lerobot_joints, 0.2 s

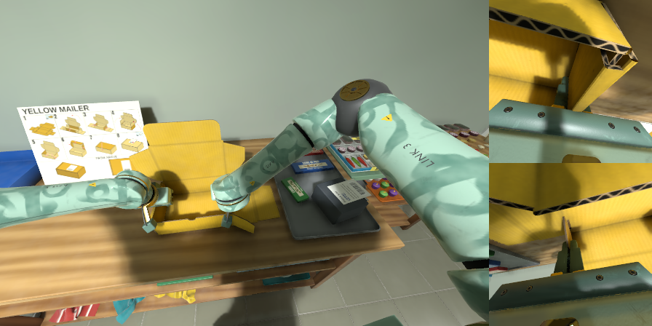R joints 111 9 -129 107 -156 78 -80, 538 -48 59, 65 -4 -76, 7 100 0, 2. L joints 97 40 -114 105 72 -66 93, 555 187 23, 43 -4 -90, 8 100 -1, 10. Torso joints 276. Base. Head -13 42. Camera 171 -18 517, 72 -16 -67, -22 -98 0
{"right_j1.pos": 111.1, "right_j2.pos": 8.6, "right_j3.pos": -128.9, "right_j4.pos": 106.8, "right_j5.pos": -155.7, "right_j6.pos": 78.0, "right_j7.pos": -79.6, "right_grip.pos": 2, "left_j1.pos": 97.5, "left_j2.pos": 40.4, "left_j3.pos": -113.7, "left_j4.pos": 104.6, "left_j5.pos": 72.5, "left_j6.pos": -66.0, "left_j7.pos": 93.0, "left_grip.pos": 9, "t1.pos": 275.8, "forward.pos": 0.0, "left.pos": 0.0, "turn_left.pos": 0.0, "pan.pos": -12.6, "tilt.pos": 42.5}

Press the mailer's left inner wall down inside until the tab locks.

{"right_j1.pos": 111.1, "right_j2.pos": 8.7, "right_j3.pos": -128.8, "right_j4.pos": 106.7, "right_j5.pos": -155.7, "right_j6.pos": 77.9, "right_j7.pos": -79.6, "right_grip.pos": 0, "left_j1.pos": 96.0, "left_j2.pos": 40.2, "left_j3.pos": -113.9, "left_j4.pos": 103.8, "left_j5.pos": 70.1, "left_j6.pos": -64.7, "left_j7.pos": 93.6, "left_grip.pos": 8, "t1.pos": 275.1, "forward.pos": 0.0, "left.pos": 0.0, "turn_left.pos": 0.0, "pan.pos": -12.6, "tilt.pos": 42.5}
